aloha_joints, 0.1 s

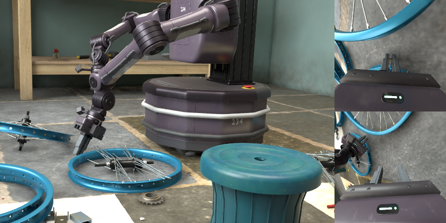R joints 72 78 -96 119 -44 4 -49, 404 -200 163, 16 52 -84, -3 -85 -53, 42. L joints 75 10 -118 75 -53 -37 -90, 542 65 25, 48 15 -86, -79 -37 -50, 6. Torso joints 26. Camera 858 1514 456, -41 -90 -18, -91 41 4
[1.307, 0.177, -2.066, 1.317, -0.922, -0.649, -1.578, 0.06, 1.252, 1.364, -1.669, 2.084, -0.768, 0.078, -0.856, 0.39, 0.026]

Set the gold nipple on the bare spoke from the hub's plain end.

[1.307, 0.183, -2.069, 1.323, -0.917, -0.651, -1.579, 0.03, 1.252, 1.364, -1.669, 2.084, -0.768, 0.078, -0.856, 0.39, 0.026]
